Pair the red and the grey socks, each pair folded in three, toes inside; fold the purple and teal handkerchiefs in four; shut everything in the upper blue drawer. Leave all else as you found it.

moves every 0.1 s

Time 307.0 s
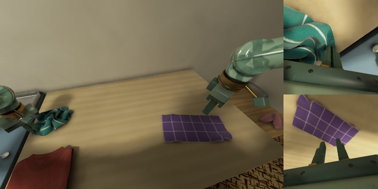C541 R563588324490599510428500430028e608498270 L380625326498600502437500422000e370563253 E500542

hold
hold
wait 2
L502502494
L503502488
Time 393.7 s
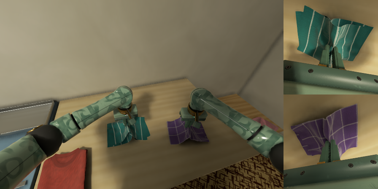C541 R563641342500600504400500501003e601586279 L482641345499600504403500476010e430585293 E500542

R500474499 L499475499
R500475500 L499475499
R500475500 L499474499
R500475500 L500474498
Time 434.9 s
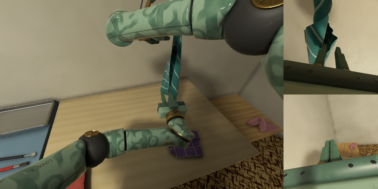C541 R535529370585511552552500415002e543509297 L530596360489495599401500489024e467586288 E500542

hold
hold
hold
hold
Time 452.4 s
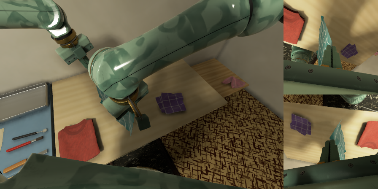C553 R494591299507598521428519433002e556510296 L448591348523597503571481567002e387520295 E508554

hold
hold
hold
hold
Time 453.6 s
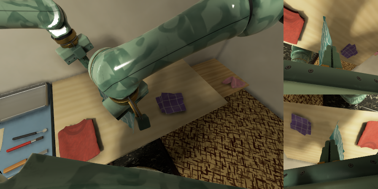C553 R494591299507598521429519433002e556510296 L448591348523597503571481567002e388520295 E508554

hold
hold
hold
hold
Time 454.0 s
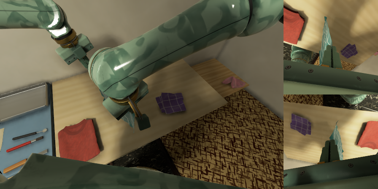C553 R494591299507598521429519433002e556510296 L448591348523597503571481567002e388520295 E508554

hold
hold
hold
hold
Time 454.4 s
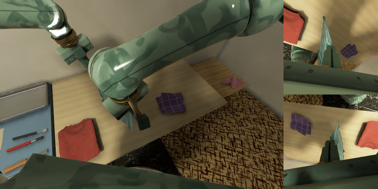C553 R494591299507598521429519433002e556510296 L448591348523597503571481567002e388520295 E508554

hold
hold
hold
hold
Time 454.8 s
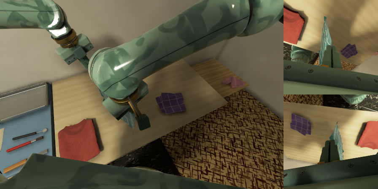C553 R494591299507598521429519433002e556510296 L448591348523597503571481567002e388520295 E508554

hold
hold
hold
R503512500 L501512502
R506523502e504520507 L503524506
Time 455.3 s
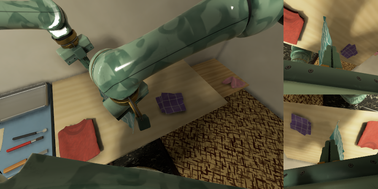C553 R494593300507598521429519433002e557511297 L449593348523597503571481567002e388521296 E508554

R512527509e509522507 L509527511
R517526515e516520506 L515526516
R519525517e517520505 L519525517
R519524517 L519524517
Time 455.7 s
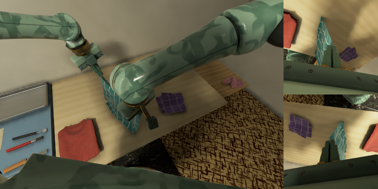C553 R500604305507598520429519433002e562520300 L454604354523597502572482567002e395526303 E508554

R518522517502500499500 L518522517503500498500
R518520517504500497500 L518520517504500497500
R519519517504500496500 L518519517504500496500e517512511
R519519517504500497500 L519519517504500496500
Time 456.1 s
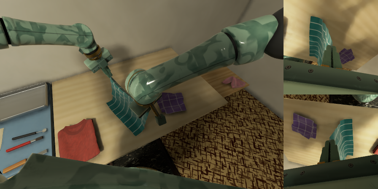C553 R509614313510596524429524433002e567527301 L462614362527596505571477567002e404532309 E508554

R519519517505500497500 L519519518505500496500
R519519517505500497500 L519519518505500496500
R518519517504500497500 L518518518504500496500
R518519517504500496500 L519518517504500496500
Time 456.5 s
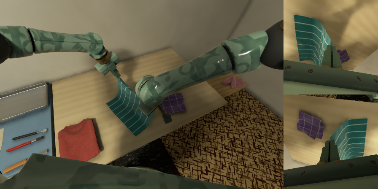C553 R517623321515594530431531435002e570533301 L471623370532594510570469565002e411541313 E508554

R520516518505500496500 L520517518505499496500
R521514519506500495500 L521515520506499495500
R521514519506500495500 L522514521507500494500
R521514520506499495500 L522513521506500494500
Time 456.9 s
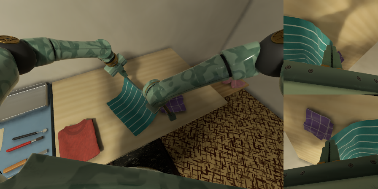C553 R526630329521590537433541438002e572538301 L480630378539590517567459563002e420550315 E508554

R522514520506499495500e509517498 L521513521506500495500
R522514520506500495500e513524496 L522513521506500495500
R522514520506500495500e510522496 L523513521507500494500
R520512518505500495500e508519496 L520512519506499494500
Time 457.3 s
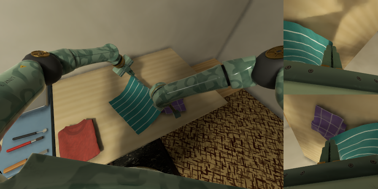C553 R536637338528585545437551441002e576547299 L489637387546585524563449559002e434561315 E508554

R512507510503500497500e506513497 L512508512
R504502503
hold
L499499500501500500500
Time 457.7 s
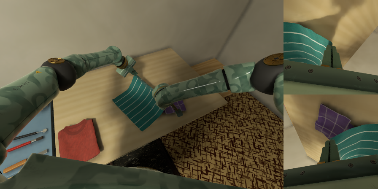C553 R539639341530583547439554443002e578550299 L492639390548583526561446558002e440564314 E508554

hold
hold
hold
hold
hold
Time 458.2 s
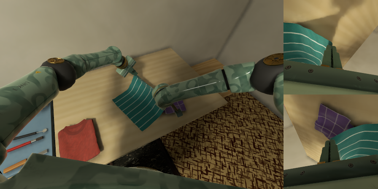C553 R539639341530583547439554443002e578550299 L492639390548583527561446557002e440564314 E508554

R489500491502500499500 L489499492501500499500
R478500483503500498500 L479500484502500498500
R473500479503500497500 L474500479502501496500e451491495
R475501479502501497500 L475501478502501496500
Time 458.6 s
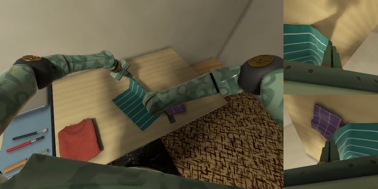C553 R530639334532581550440558445002e572551300 L484639384551581529559442556002e426562313 E508554

R480507482502501497500 L480506481502501497500
R483513485502501497500 L484513485502501498500
R483515486502500498500e482521495 L484516487502501498500
R483515486502500498500e486526493 L484516486502501498500
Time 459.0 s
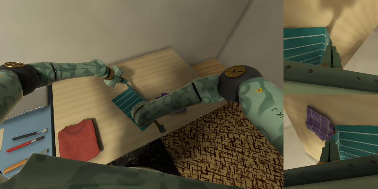C554 R522645328536578551442562447002e561558299 L476645377554578531558438553002e414564309 E508554

R484515485502500498500e487528491 L485515486502501497500
R484515485502501498500e487529488 L485515487502501497500
R485515486e489529487 L486515488
R486516487e491526487 L487516487
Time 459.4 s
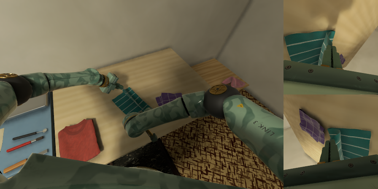C553 R515652322539576552443564449002e556570294 L470652372557576532557436551002e408569303 E508554

R487516488501500500500e490522488 L489515488
R487515488e489521487 L488515489
R487515487e490521485 L487516488500501500500
R487514488e489518486 L488515488
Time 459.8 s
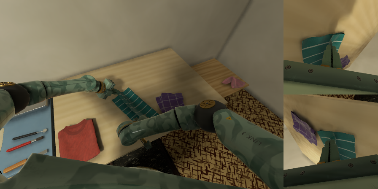C553 R509659316539576553443565450002e551580288 L464659367557576532558436550002e405574299 E508554

R488514489e490517486 L489513489
R489513489e492518486 L489512490
R489511489e491514487 L490511490
R491510490e492512487 L491511490
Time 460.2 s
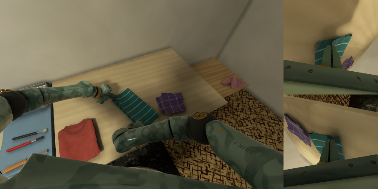C553 R504664312539576553443565450002e547587282 L460664362557576532558436550002e402577295 E508554

R495506494e496508491 L495506494
R498502498
L500500500
hold
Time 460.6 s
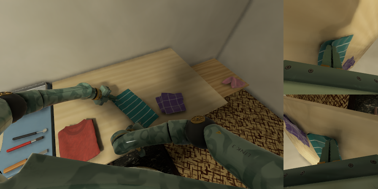C553 R503665311539576553443565449002e545589279 L459665362557576532558436550002e402578294 E508554

hold
hold
R500499499500501500510 L500499499500500500510
R499499499500501500515 L499498498500500500515
R498498498500500500500 L498498498
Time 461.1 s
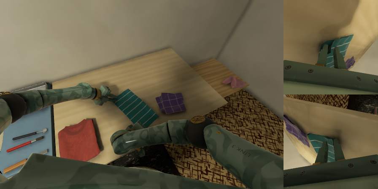C553 R503665311539576552442564450017e545589279 L458665361557576532558436551017e401578294 E508554

R498498497 L497498498
R494499494 L494499494
R490499490e494507492 L491499490
R488498488e494510488 L488498488
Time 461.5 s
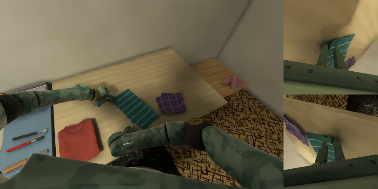C553 R500665308539576553442564450017e544591278 L456665359557576532558436551017e398577292 E508554

R489497489e495507491 L489496489
R492490492498500503500 L492489492497500503500
R494482494495500506500 L495482494495500506500
R497478496494500507500 L496478496494500507500
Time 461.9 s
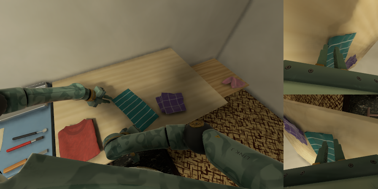C553 R497660304535579550439560447017e545592277 L452660355554579529560440553017e393569293 E508554

R498479498494500506509 L495478495494500506503
R500486503493500506500 L493479491496497504500e491470505
R504494510492501506518 L490480485498493501507
R507497515491501506500 L488478479500490500500
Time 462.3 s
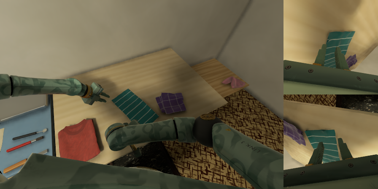C553 R497654306527587541434548442039e552589281 L449651351547584527560446559024e388557295 E508554

R509497518490501507514 L488475475500488499505e474480478
R509496519489501508500 L488472473500487498500e470491466
R509495520488501508515 L486471472501487498504
R509495521488501509500 L485471472501486498500
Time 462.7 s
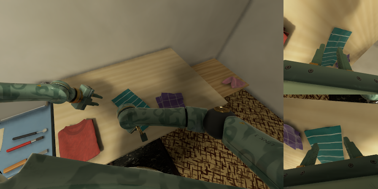C553 R501652315518595525429530436068e560585285 L443639340543582537547445569033e376550281 E508554

R509495521488501509512 L485471473500486498504
R509495520489501508500 L485472474500487499500
R508494519490501508510 L486474475501488499503
R507495516491501507500 L488478478501489499500
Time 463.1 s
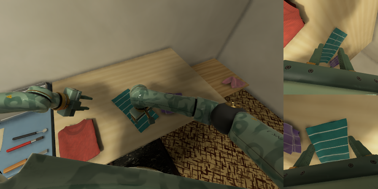C553 R504650323505600508425509434090e565582287 L436627328536581546531443576040e367545265 E508554

R506496513492501506500 L490481482500491499500
R503498507 L494489490500495500500
R501499502499500501500
hold
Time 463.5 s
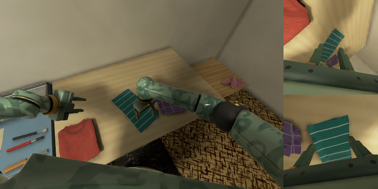C553 R506649327500600500425500434090e565581288 L433622324533581549524442578040e365542258 E508554

hold
R500510500
R500521501
R499525501
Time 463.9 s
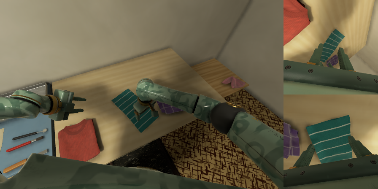C553 R506654327500600500425500434090e563583287 L433622324533581549524443578040e365542258 E508554

R499524501
R499523501
R500522500
R500516500
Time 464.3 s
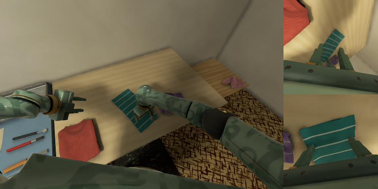C553 R505665328500600500425500434090e558586284 L433622324533581549524443578040e365542258 E508554

R500509500
R500505500
R500505500
R500505500500499500500
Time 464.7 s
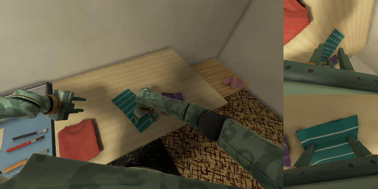C553 R505668328500600500425500434090e556587283 L433622324533581549524443578040e365542258 E508554

R500505500
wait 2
L500500500
hold
R500502498
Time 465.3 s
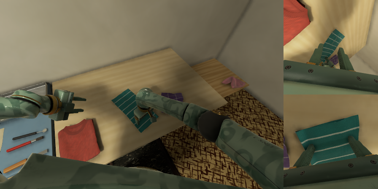C553 R505669328500600500425500433090e555587283 L433622324533581549524443578040e365542259 E508554

R500502495500502500500
R500502491500503500500
R501502487500503500500
R501502485500503500500
